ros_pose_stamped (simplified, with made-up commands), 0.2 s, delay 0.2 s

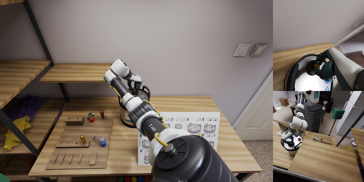R 447 -649 239, 0 1 -100, -32 -95 -1, 15, tips 15 32 124, 25 61 126, 6 62 124, -10 43 57, -22 42 51. Base. Head -56 38. Camera 43 -77 772, 44 -65 -62, -83 -56 0
pose: {position: {x: 0.4466, y: -0.6491, z: 0.2390}, orientation: {x: -0.986, y: 0.164, z: 0.002, w: 0.003}}
gripper: {position: 0.0145}
thumb: {thumb_x: 0.0153, thumb_y: 0.0323, thumb_z: 0.1239}
index: {index_x: 0.0246, index_y: 0.0613, index_z: 0.1261}
middle: {middle_x: 0.0064, middle_y: 0.0625, middle_z: 0.1241}
ring: {ring_x: -0.0099, ring_y: 0.0428, ring_z: 0.0565}
little: {little_x: -0.0219, little_y: 0.0417, little_z: 0.0514}
base: {forward: 0.0000, left: 0.0000, turn_left: 0.000}
head: {pan: -0.979, tilt: 0.663}

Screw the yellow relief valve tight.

pose: {position: {x: 0.4441, y: -0.6499, z: 0.2385}, orientation: {x: -0.966, y: -0.259, z: 0.001, w: 0.005}}
gripper: {position: 0.0156}
thumb: {thumb_x: 0.0149, thumb_y: 0.0318, thumb_z: 0.1241}
index: {index_x: 0.0238, index_y: 0.0625, index_z: 0.1260}
middle: {middle_x: 0.0064, middle_y: 0.0612, middle_z: 0.1242}
ring: {ring_x: -0.0100, ring_y: 0.0421, ring_z: 0.0571}
little: {little_x: -0.0212, little_y: 0.0419, little_z: 0.0512}
base: {forward: 0.0000, left: 0.0001, turn_left: 0.000}
